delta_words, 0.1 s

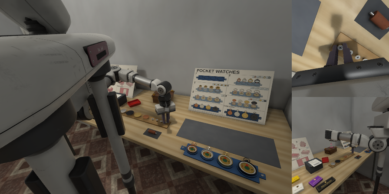R 66 518 671, 0 100 0, -97 0 -23, 15. Base. Camera 548, -5 45 89, 99 11 0

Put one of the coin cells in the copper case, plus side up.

R up 7 tipaway 0 close 3 B500500500
